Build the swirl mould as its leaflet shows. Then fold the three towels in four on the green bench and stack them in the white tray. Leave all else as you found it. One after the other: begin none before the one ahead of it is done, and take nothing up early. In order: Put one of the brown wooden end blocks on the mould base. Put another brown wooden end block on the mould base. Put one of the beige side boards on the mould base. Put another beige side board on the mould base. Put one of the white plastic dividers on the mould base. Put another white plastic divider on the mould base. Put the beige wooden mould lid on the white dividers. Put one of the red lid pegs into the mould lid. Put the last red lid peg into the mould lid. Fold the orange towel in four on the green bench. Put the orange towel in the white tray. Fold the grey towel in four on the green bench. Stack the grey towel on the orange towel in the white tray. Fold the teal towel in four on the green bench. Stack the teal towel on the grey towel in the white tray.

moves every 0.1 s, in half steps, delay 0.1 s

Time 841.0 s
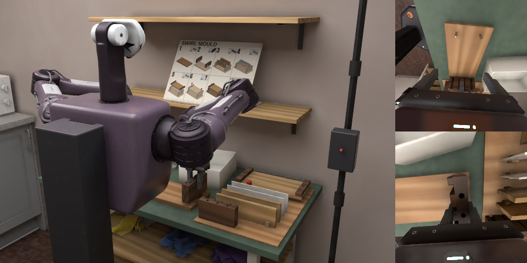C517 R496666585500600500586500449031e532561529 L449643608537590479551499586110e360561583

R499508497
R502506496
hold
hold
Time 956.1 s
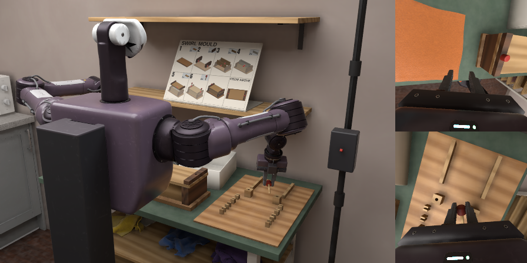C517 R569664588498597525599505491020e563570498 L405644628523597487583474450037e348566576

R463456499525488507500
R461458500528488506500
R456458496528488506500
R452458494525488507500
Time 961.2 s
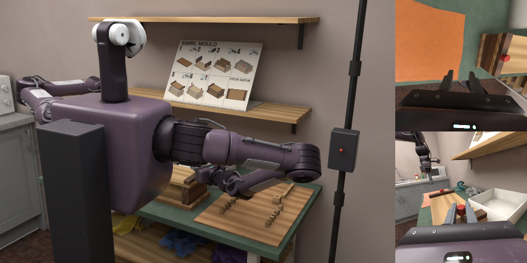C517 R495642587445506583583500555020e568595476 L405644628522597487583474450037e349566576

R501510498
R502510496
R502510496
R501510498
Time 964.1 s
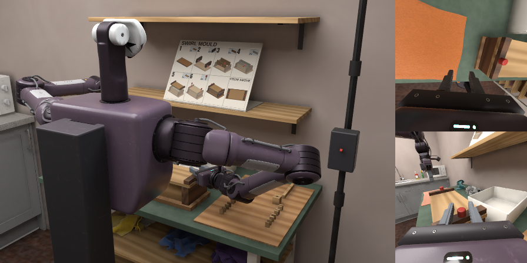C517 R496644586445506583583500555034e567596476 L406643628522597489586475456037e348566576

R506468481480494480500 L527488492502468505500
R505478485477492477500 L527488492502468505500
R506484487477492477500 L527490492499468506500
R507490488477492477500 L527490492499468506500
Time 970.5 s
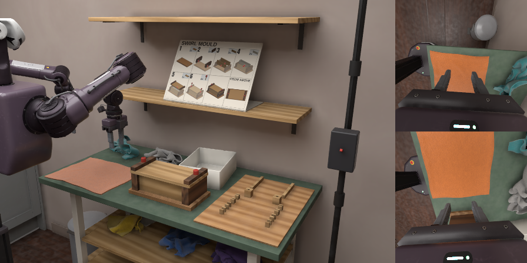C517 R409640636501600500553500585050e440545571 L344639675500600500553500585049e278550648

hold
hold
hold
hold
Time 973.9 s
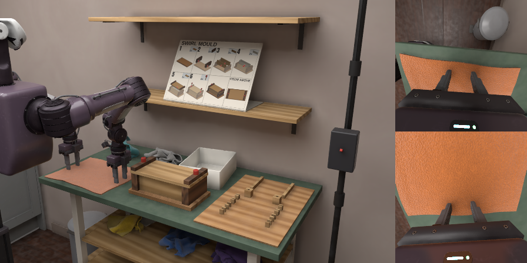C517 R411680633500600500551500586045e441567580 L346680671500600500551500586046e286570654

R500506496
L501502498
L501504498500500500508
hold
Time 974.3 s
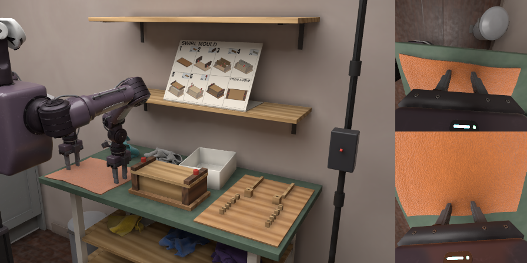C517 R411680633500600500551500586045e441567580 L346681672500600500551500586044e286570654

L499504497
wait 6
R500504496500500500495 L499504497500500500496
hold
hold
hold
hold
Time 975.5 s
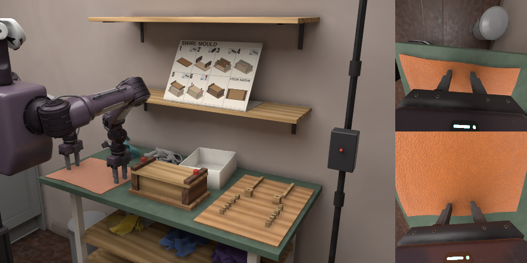C517 R411680633500600500551500586044e441567580 L346681672500600500551500586043e286570654

hold
R499506497500500500495 L499504497500500500495
hold
R499504497 L499504497500500500497
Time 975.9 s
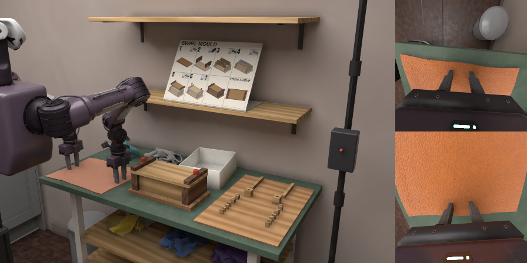C517 R411681633500600500551500586037e441568580 L346681672500600500551500586037e286570654

L499506497
R499504497500500500495 L499506497500500500496
L499504497
hold
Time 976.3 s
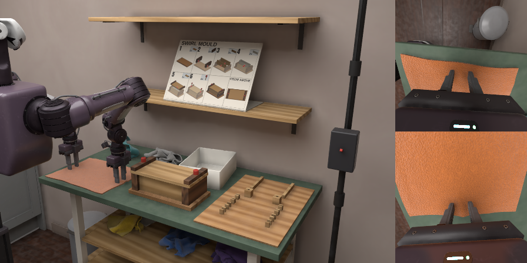C517 R411680633500600500551500586033e441567580 L346681672500600500551500586032e286570654

hold
R501506498500500500494 L499504497500500500495
hold
R500504496 L499506497
hold
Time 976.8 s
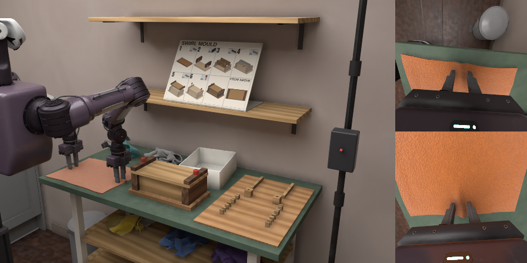C517 R411680633500600500551500586028e441568580 L346681672500600500551500586028e286570654

R501506498500500500495 L499504497500500500494
hold
hold
R501504498
R501504498500500500495 L499506497499500502495
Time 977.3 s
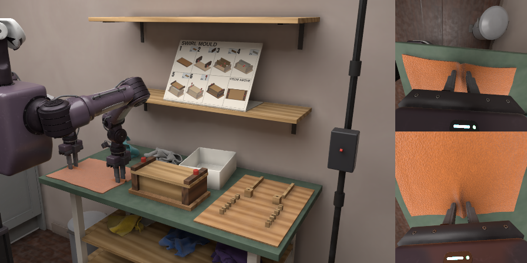C517 R411680633500600500551500586023e441568580 L346681672500600500551499586023e286570654

hold
L499504497500500500500
hold
R500506496500500500494 L499506497500500500495
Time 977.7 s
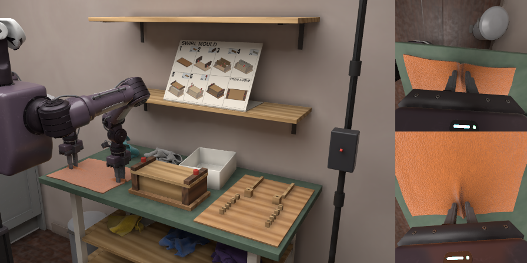C517 R411680633500600500551500586019e441568580 L346681672500600500551500586019e286570654

hold
R502504496 L497504497
hold
R502506496500500500496 L497506497500500500495
hold
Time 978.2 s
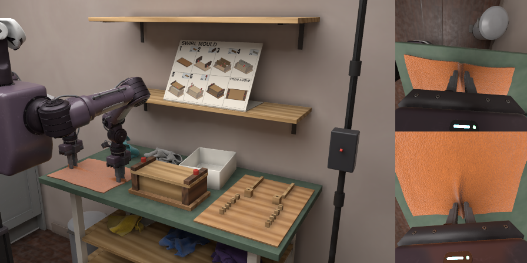C517 R411680633500600500551500586014e441568580 L346681672500600500551500586015e286570654

R500504496500500500497 L499504497499500502497
hold
R502506496500500500497 L498506499500500500497
hold
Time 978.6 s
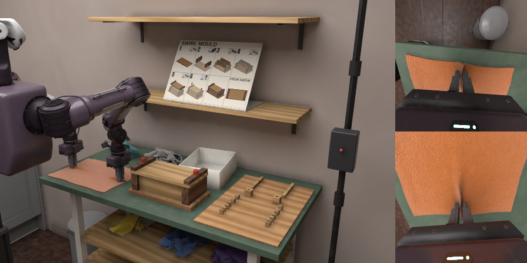C517 R411680633500600501551499586008e441568580 L346681672500600500551500586007e286570654

L497504497
hold
hold
R500504496498500499490 L497504497499500502490
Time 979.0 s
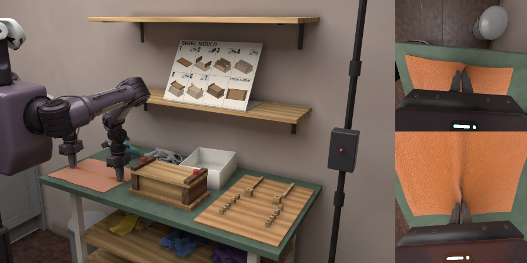C517 R411680633500600501551499586005e441568580 L346681672500600500551499586004e286570654

hold
hold
R502496496 L497494497
R502484496 L498484499
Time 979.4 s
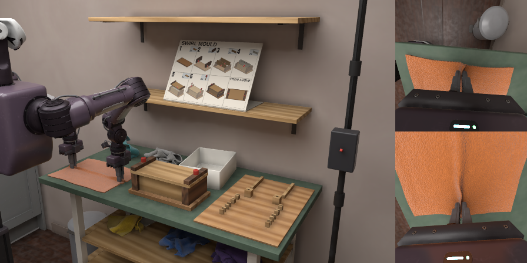C517 R411680633500600500551500586004e441567580 L346681672500600500551500586004e286570654

R501470498 L500470500
R502460501 L502460501
R504456502 L503456503
R505458504 L505458504
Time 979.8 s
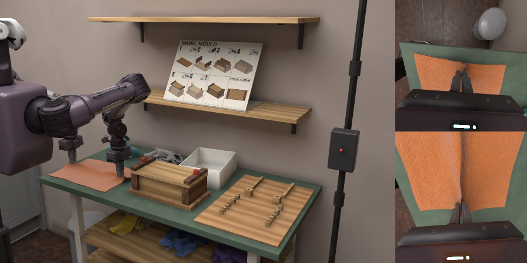C517 R412675634500600500551500586004e442564578 L346675672500600500551500586004e284567654

R509460510 L505458509
R510462513 L508462512
R511464516 L512462516
R512466516 L512464518
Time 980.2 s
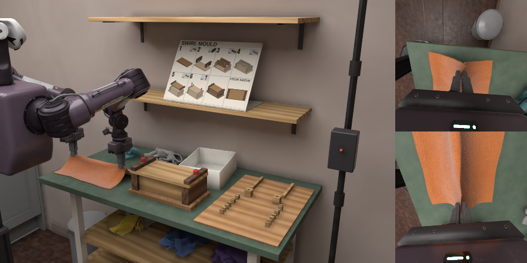C517 R413665637500600500551500586004e442559577 L348665675500600500551500586004e284564653

R513466519 L513466521e521482498
R513466521 L513468521
R515468522 L513468521
R516470524 L515470522
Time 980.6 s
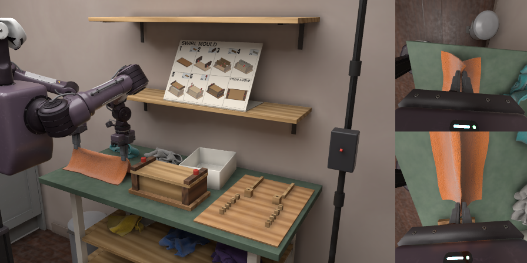C517 R416657642500600500551500586004e440556578 L351658680500600500551500586004e287560653

R517472525 L516472524
R516476522 L515474526
R515478522 L516478524
R515482522 L515482522
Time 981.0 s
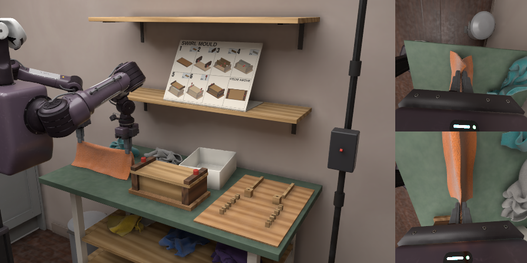C517 R419652647500600500551500586004e437554579 L354653686500600500551500586004e292558652

R511486516 L509486515
R508490508 L505490509
R504494502502500501500 L503494503
hold
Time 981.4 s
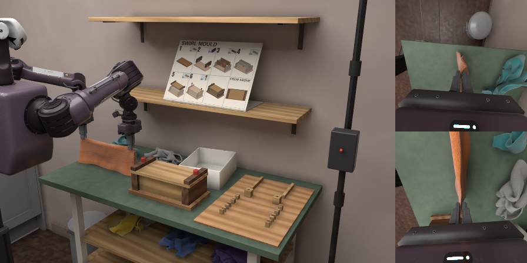C517 R422649651500600500551500586004e435553581 L356649690500600500551500586004e295557652

L500498496
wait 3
R500500496
L497500497
hold
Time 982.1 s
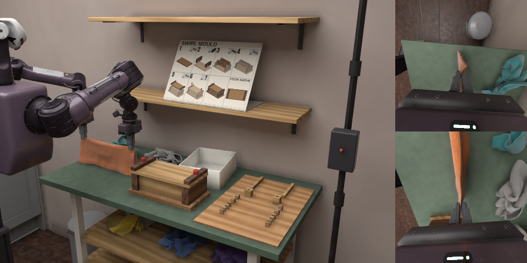C517 R422649651500600500551500586004e435553581 L357649690500600500551500586004e296557652

hold
hold
R496496489501500498500 L495494491503498499500
R492492483503500497500 L490490483505498498500
R487490475506500496500 L484490476506500496500
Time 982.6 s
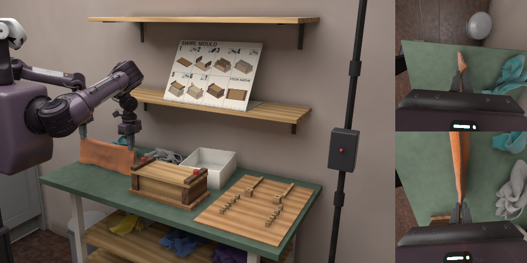C517 R422649651500600501551499586004e436553580 L356649689500600501551500586004e294557652

R483496469509500495500 L482496470509500495500
R483504469511500494500 L483504469511500494500
R483510469511500494500 L483510469511500494500e462500497
R484514471512500492500 L484512471511500494500
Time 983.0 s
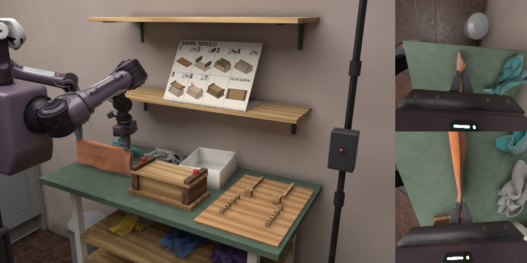C517 R418649645504600507551492586004e440551575 L353649684504600507551492586004e284556652

R486516472512498492500 L485514474512500492500
R486516472512500492500 L485516474512500492500
R486518472512500492500 L485518474512500492500
R485522474511500494500 L487520475512500492500
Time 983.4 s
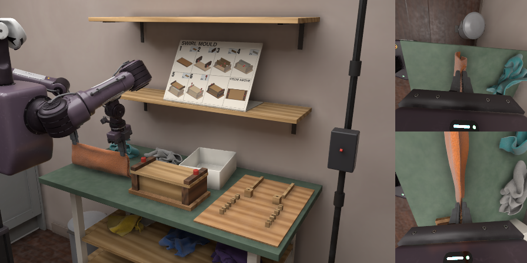C517 R415652640509598515550483585004e444551571 L350652679508599515550483585004e275557650

R487524475511500494500 L486522477511500494500
R489522475512500492500e499504502 L486522477511500494500
R488522477512500492500 L486522477512500492500
R486522477512500492500 L488522477512500492500
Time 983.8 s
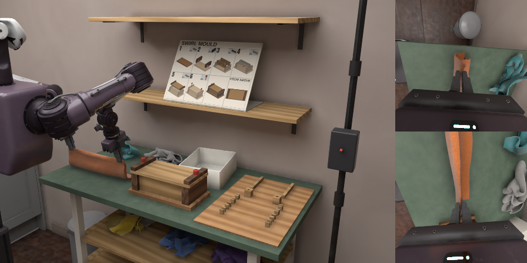C517 R412658634514596525549471583004e445553570 L346657673514596524549472583004e269561649

R487524475512500492500 L488524477511500494500
R488526477512500492500 L486526477511500494500e479528497
R490526478511500494500 L488524477512500492500e476534496
R490524478511500494500 L488524477512500492500
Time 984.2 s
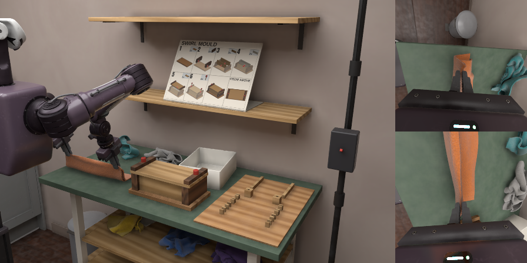C517 R409663629520592533547461580004e445555572 L344663668519593533547462580004e263565648

R488526477512500492500 L488526477511500494500e480534496
R490526478512500492500 L490526478511500494500e479536493
R490526478510500493500 L489526480512500492500e475532491
R489526480509500495500e498536514 L489526480511500494500e476536490
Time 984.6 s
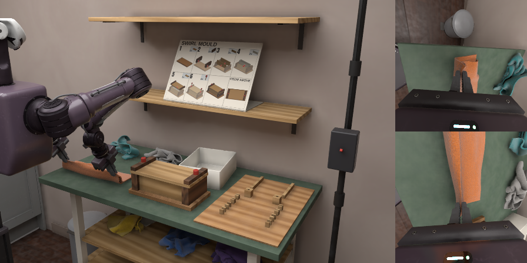C517 R407668625524589540545454576004e443559576 L341668664523589539545454577004e258573647

R490526478510500493500e505550509 L489526480511500494500e474536489
R491524481510500493500 L489524480509500495500e480526487
R492520483509500495500 L492518483509500495500e479522489
R495514487506500496500 L495514487e485522489
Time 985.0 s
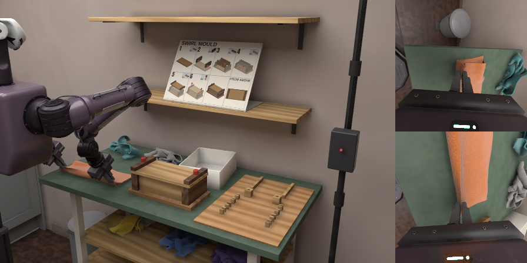C517 R404675621527585546543447573004e442568579 L339675660527584546543447573004e253579644

R496510489505500498500 L495510491505500498500e489518491
hold
hold
hold
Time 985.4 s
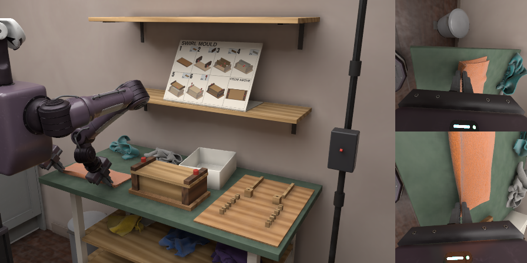C517 R403678619529582550541443571004e441571581 L338678658528582550542443571004e250583642

R501500498
L499500497
R500498496500500500518 L499498497500500500518
R500496496 L498496495
R500494496
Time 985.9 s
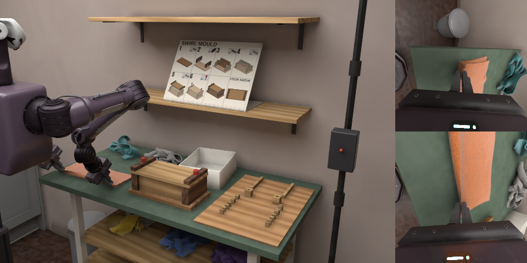C517 R403678619529582549541443571004e441571581 L337678658529582549542443571004e249583642

R500496496
L502496496
hold
L501498498
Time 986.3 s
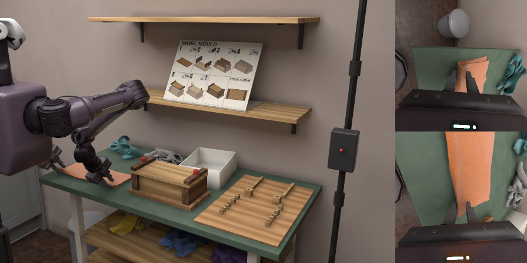C517 R403677619529582550541443571022e441570581 L337677658528582550542443571022e249583641

hold
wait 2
R499482493 L500492496
R496464489 L499484493
R495452487499504502500 L498476490
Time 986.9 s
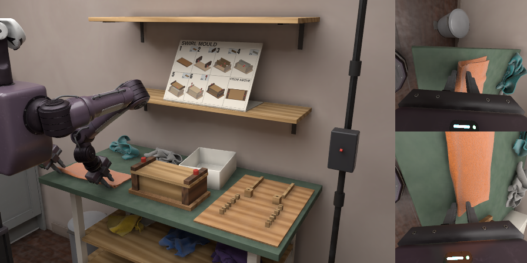C517 R403676619529582550541443571022e441570581 L337677658528582550542443571022e249583641

R495448487498508505503 L496472489
R494458493494516513500 L495470491
R494474499492522518506 L497472492
R495482507491524520500 L501472494498500499500
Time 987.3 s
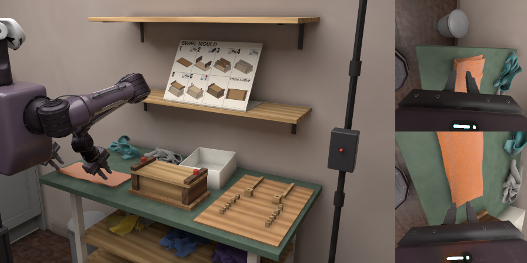C517 R402666617528584547547445570022e442564578 L336672656529582550542443571022e247581640

R493484512492524523506 L502472496496502500503
R489484515492524523500 L499474497493502501500
R487484514490524522503 L497476497490502502505
R486486518490524522500 L496476498490502502500
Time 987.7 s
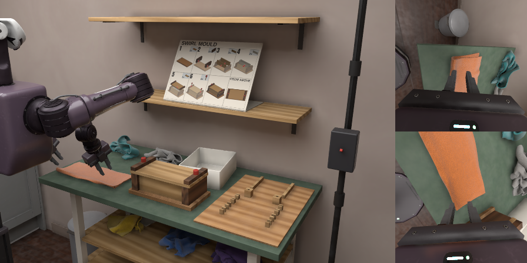C517 R400662619520591535569461561030e446562574 L336665655529584547542445572022e245579639

R485490520492524523500 L495476502490500502507
R484492521493524521500 L495478502488500501500
R483492523491524520505 L494476504488502501500
R481494522490524522500 L493476506490502502500
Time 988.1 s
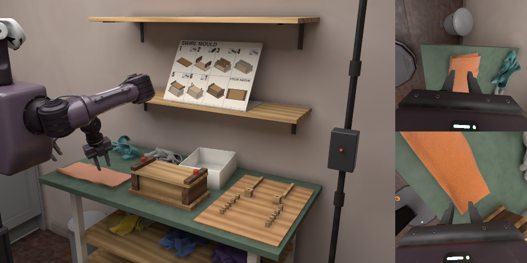C517 R397660624511596527583476550033e447564572 L335661656528587540543451576029e244577638

R481496522492524523500 L493478506489502504504
R484496521491526520500 L494478508489502504500
R485498520493528516505 L492478509488502501503
R485500520494530508500 L491478511489502500500
